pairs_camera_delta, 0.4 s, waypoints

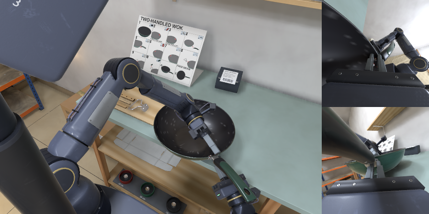R 201 191 804, -35 -81 48, 90 -15 40, 7. L 198 157 810, 48 77 -43, -36 -27 -89, 10. Base. Camera 746, 0 -74 -67

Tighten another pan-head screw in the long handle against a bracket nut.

R: position x=-1 y=-1 z=+0 rotation rx=+0.1 ry=-0.1 rz=+0.0 grip=-3 | L: position x=-3 y=+1 z=-4 rotation rx=+17.8 ry=+41.2 rz=-20.2 grip=-4 | base forward=+0 left=+0 turn_left=+0.0
